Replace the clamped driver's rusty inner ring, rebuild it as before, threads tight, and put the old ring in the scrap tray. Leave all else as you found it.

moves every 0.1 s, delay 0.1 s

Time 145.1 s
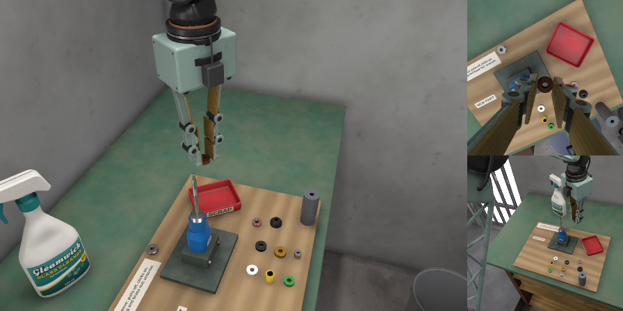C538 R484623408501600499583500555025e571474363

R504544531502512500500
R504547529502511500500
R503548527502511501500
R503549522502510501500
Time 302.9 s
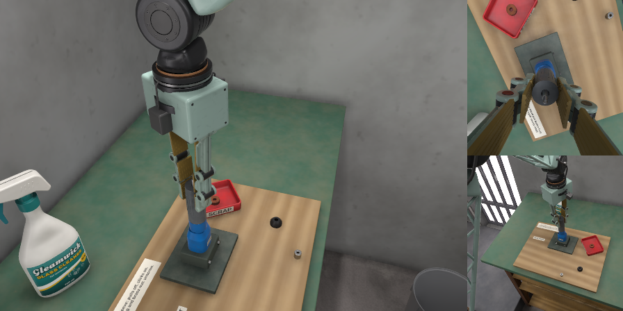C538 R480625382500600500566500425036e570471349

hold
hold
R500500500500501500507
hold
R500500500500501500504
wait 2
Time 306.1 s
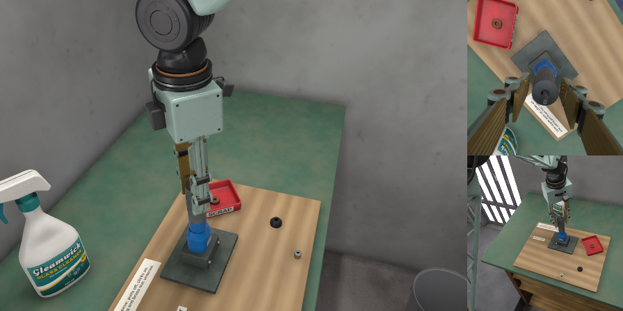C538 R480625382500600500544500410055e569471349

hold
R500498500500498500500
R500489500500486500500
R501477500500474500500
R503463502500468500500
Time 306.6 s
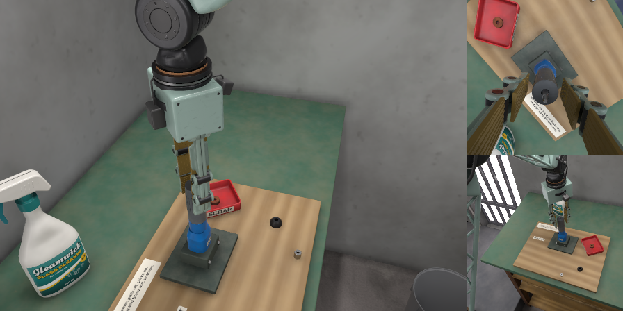C538 R480622382500600500555500416055e572469348

R508455505500467500493
R519457512500467500500
R532467518500467499500
R542482524500467499500
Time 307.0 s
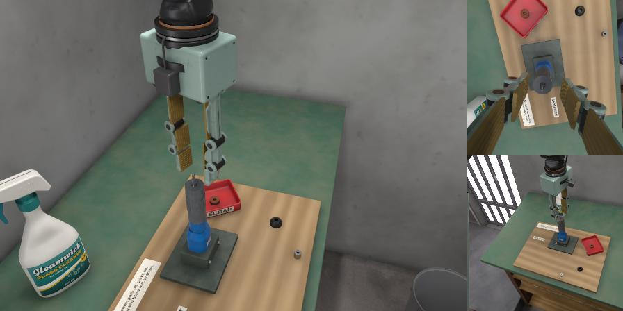C538 R488603386499600501590501457048e584461347

R547495527500467499500
R548508528500467499500
R546518527500468498500
R542528524500468498500
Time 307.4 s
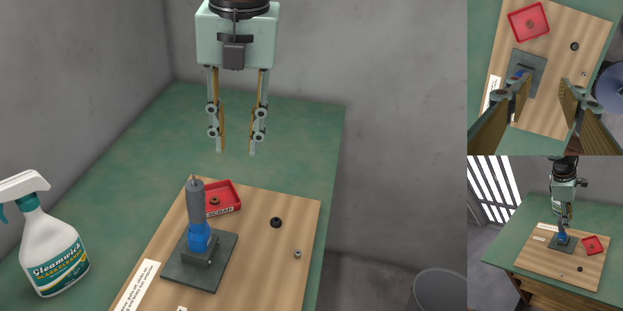C538 R505604396498600500600502498048e596456351

R538536522501467498500
R532544519501467498500
R525548515501467499500
R518553511501467499500
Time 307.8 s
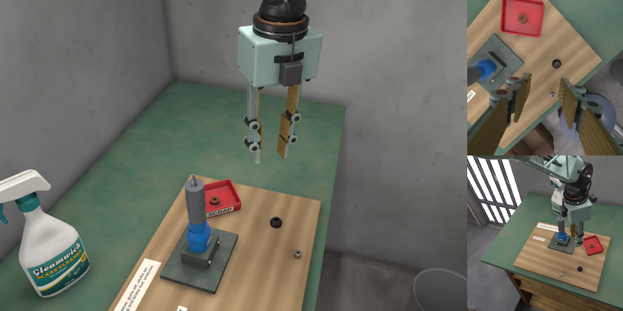C538 R521622405499600499586501550048e595459358

R513555507502467499500
R506556503502467500500
R502556501501468500500
R500555500501471500500
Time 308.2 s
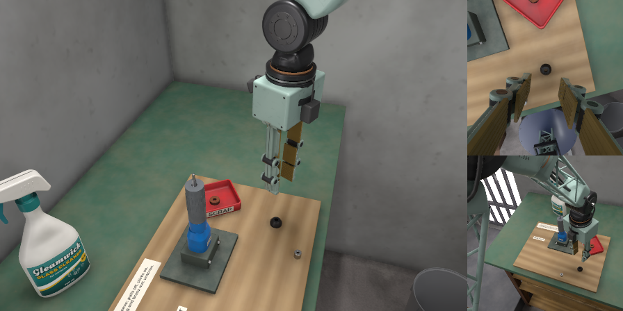C538 R524643407500600499558501582048e584467367

R500553500501475500500
R500541499501485500500
R500528500
R500513499501500501500
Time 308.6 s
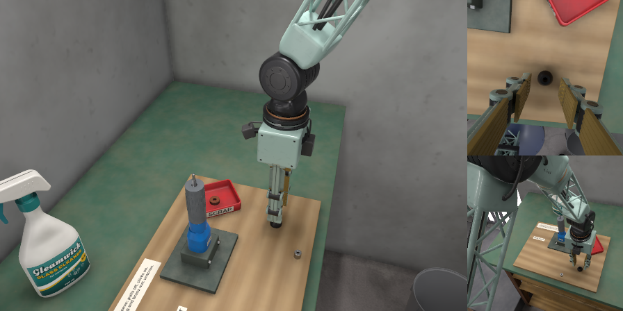C538 R524664407501600499531500595048e573477374

hold
hold
hold
hold
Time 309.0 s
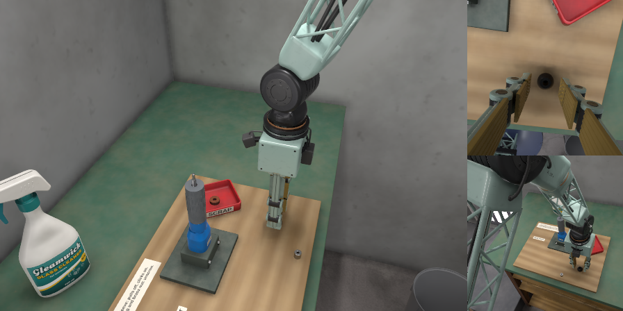C538 R524664407500600500532500595048e573477374

hold
R500505501
R500510501
R500511500
R500508500
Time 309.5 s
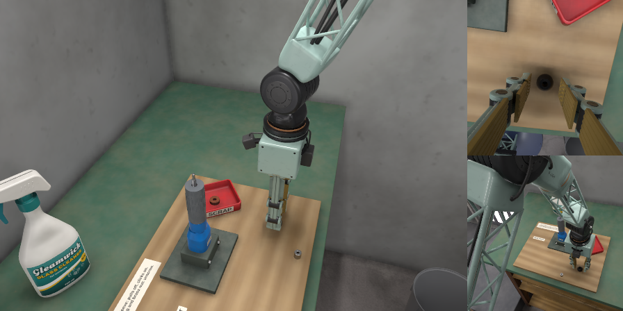C538 R524667407500600500532500595048e571479375

R500505500
hold
hold
R500500500500500500475
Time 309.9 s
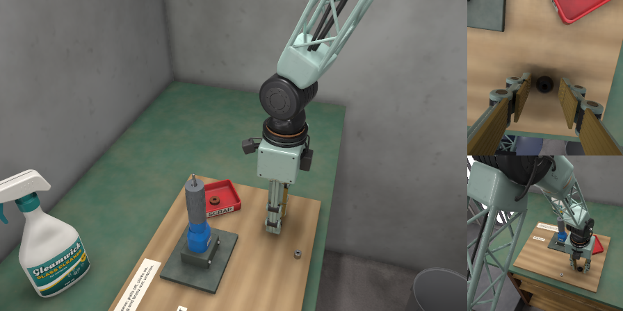C538 R524669407500600500532500595048e570480376

hold
hold
hold
hold
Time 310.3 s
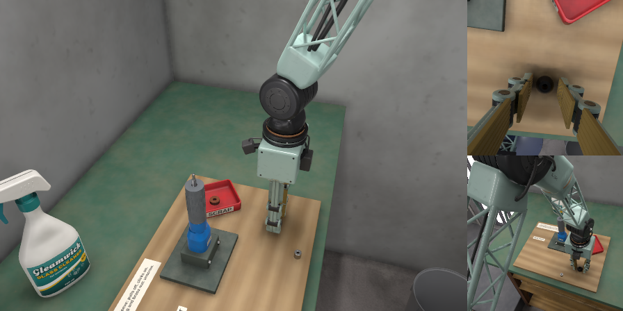C538 R524669407500600500532500595030e570480376

hold
R500498500
R500490500
R500479500
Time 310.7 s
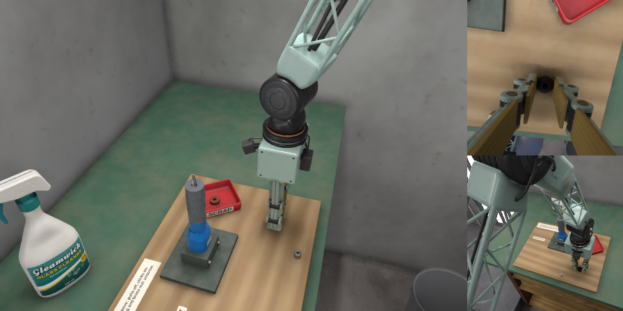C538 R524668407500600500532500595028e571479375

R499466499
R497456498
R495449497
R493448495
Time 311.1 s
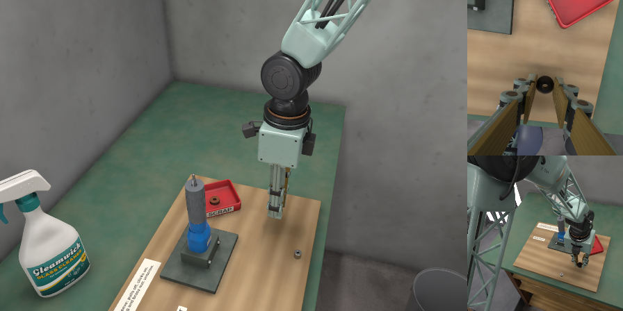C538 R523653406499600501532500595028e581469368

R490449493
R486450492
R482452490
R479454488
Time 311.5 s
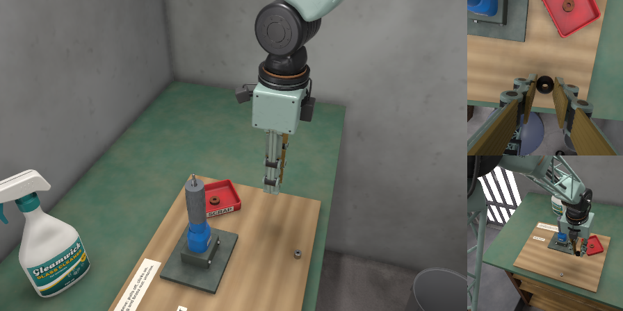C538 R519631404499600501532499595028e590461359

R474457485
R471460484
R466465481
R463469479
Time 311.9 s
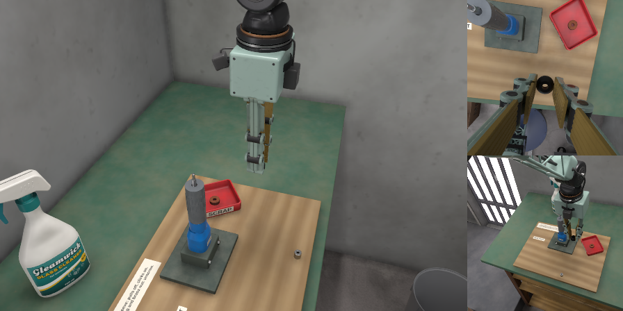C538 R508613397500600501532499595028e591459352

R459476476
R457482475
R457491476
R461498478
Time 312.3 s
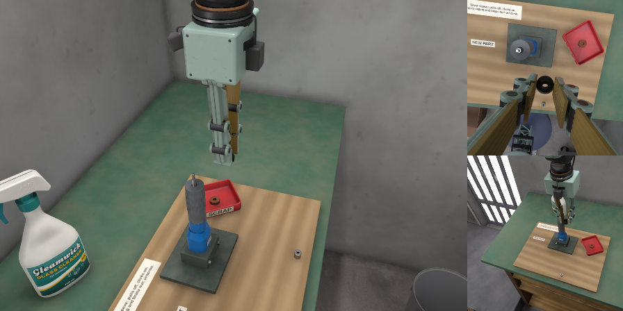C538 R489603387501600501532499595028e584462347

R471505484
R483508490
R493507496
hold
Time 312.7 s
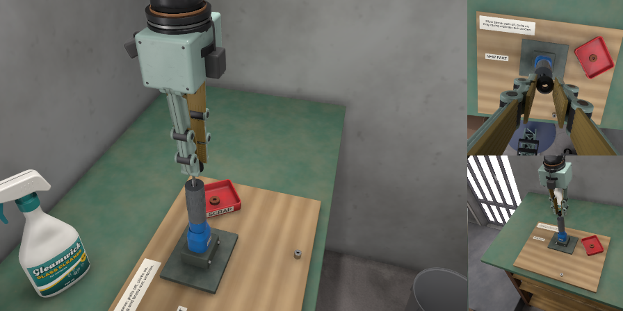C538 R480605382501600500532499595028e578465346

hold
hold
R500501499
R500502499
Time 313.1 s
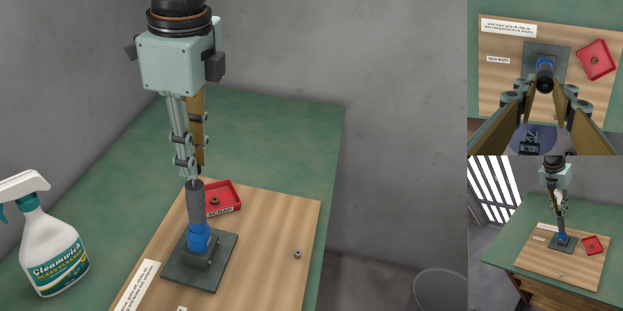C538 R480605382500600500532500595028e578465346

R500504500
R500505500
R501505500
R501505500
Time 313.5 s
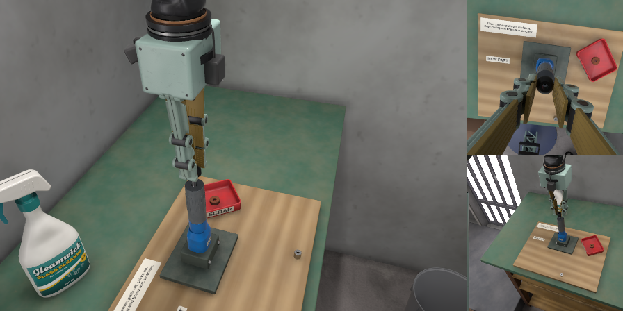C538 R480607382500600500532500595028e577465346

R500505500
R499505500
R500505500
R500505500
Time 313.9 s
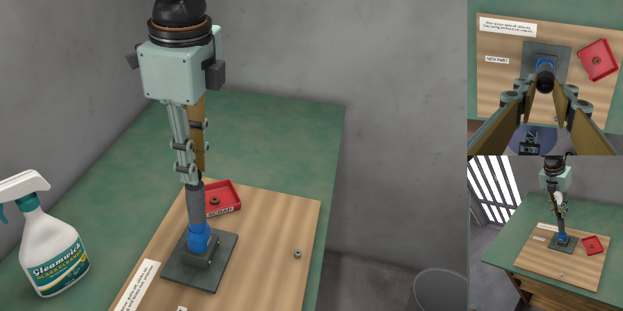C538 R480609382500600500532500595028e576466347

R500504500
R500503500
R500502500
hold
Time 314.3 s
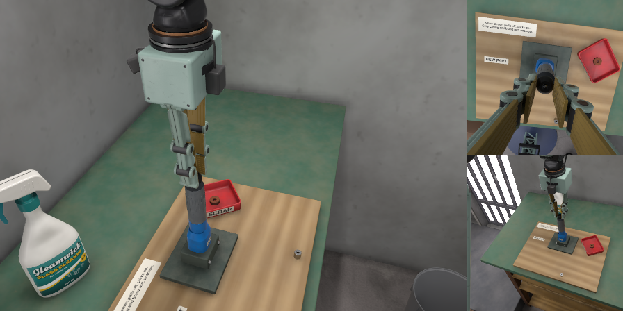C538 R480611382500600500532500595028e576466347

hold
R500504500
R500508500
R500508500
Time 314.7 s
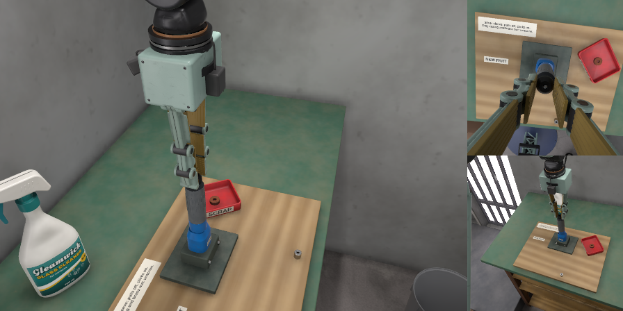C538 R480613382500600500532500595028e575466347

R500505500
hold
R500501500500500500520
hold
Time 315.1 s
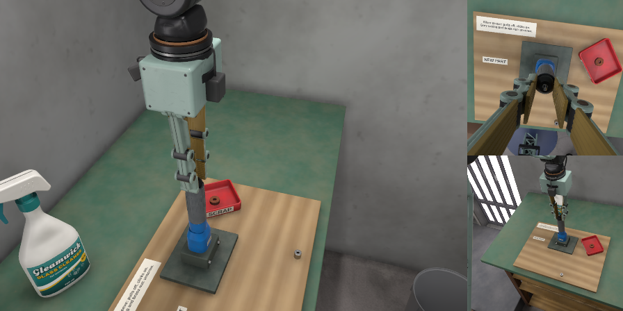C538 R480613382500600500532500595029e575467347

hold
hold
hold
hold
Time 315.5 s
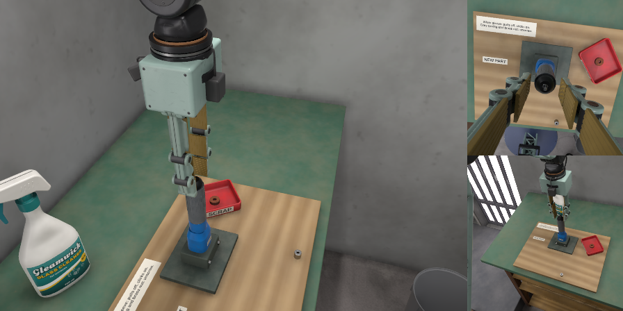C538 R480613382500600500532500595049e575467347

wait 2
R510500497
R522501495
R536507494
R544516494500500500486
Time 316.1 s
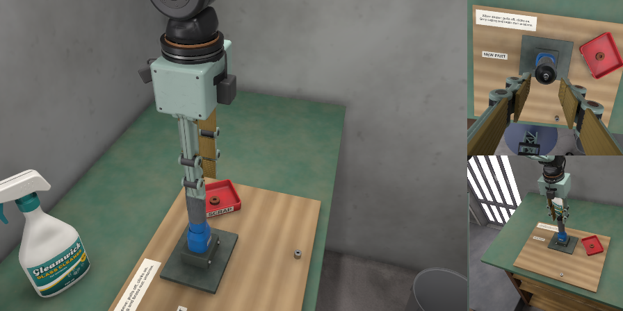C538 R491616380499600500532500595048e580463346

R547526496
R545531499
R542535501
R540537502
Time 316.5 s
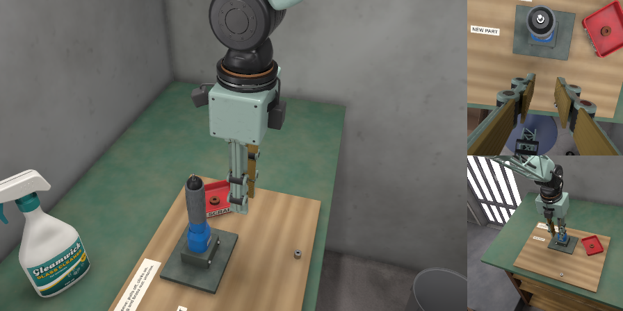C538 R507627379499600500532500595034e586460347

R539539503
R537541504
R535542505
R534543505
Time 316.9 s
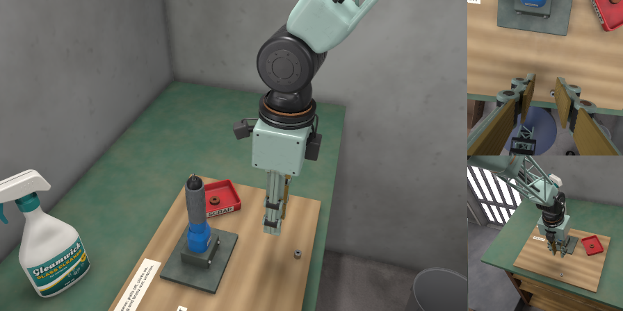C538 R523645380499600500532500595035e584463352

R531542505
R526540504
R516532503
R508523502
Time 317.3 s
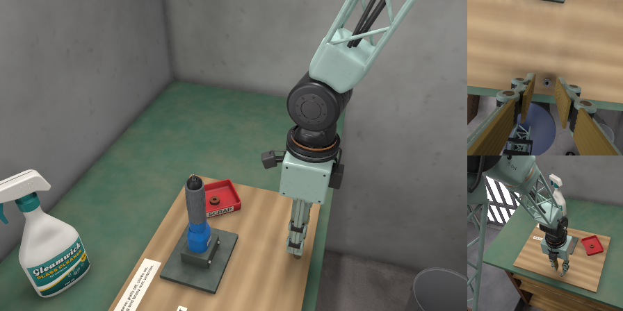C538 R534661382499600500532501595034e577469360

R503511500
hold
R500499500
R500500500500501500500
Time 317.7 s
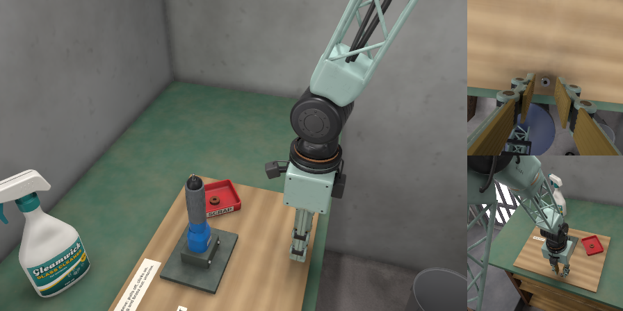C538 R535664382500600500532500595034e575471361

hold
hold
R499505501
R498510501
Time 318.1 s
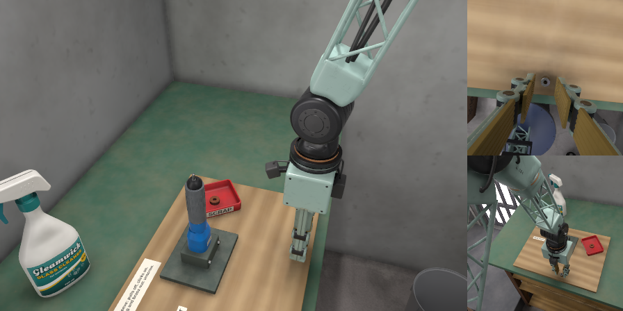C538 R535666382500600500532500595035e574471361

R498511500
R500507500
R501504500
R500503500
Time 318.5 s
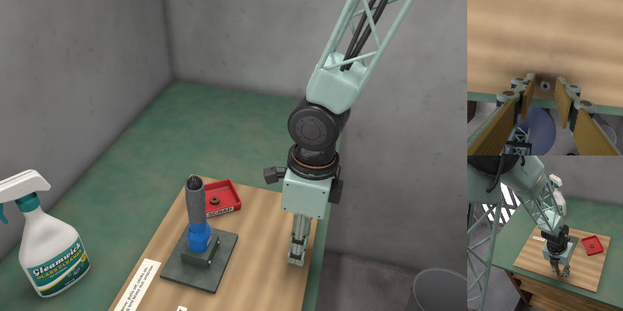C538 R534668382500600500532500595034e572474363

hold
R500500500
hold
R500500500500500500466
hold
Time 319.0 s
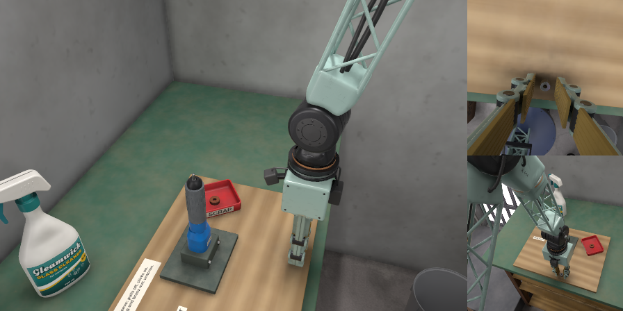C538 R534669382500600500532500595034e571474363

hold
hold
hold
hold
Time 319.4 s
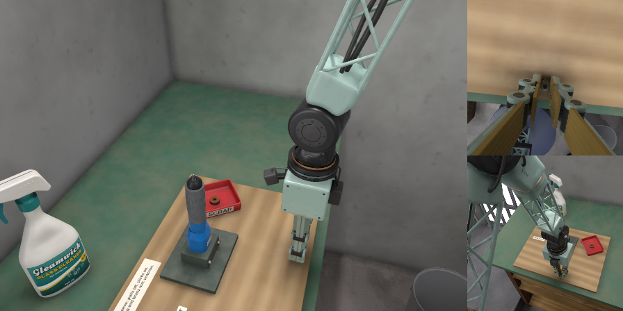C538 R534669382500600500532500595014e571474363

R500498500
R499488500
R497476500
R491462500
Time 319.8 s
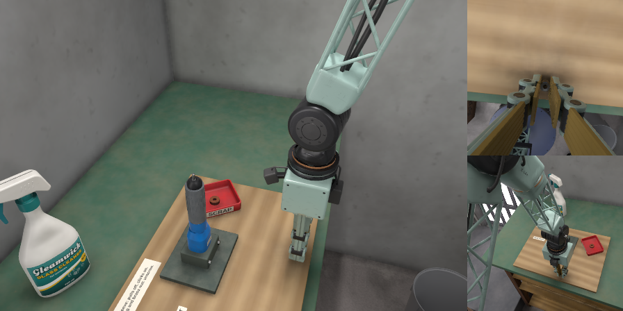C538 R534666382500600500532500595014e575471361

R483453500
R476449499
R471450499
R467452499
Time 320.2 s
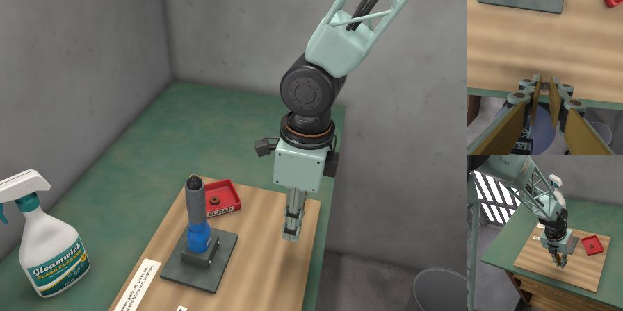C538 R526646382500600500533500595014e585462352

R465453499
R463455499
R462456500
R460457499
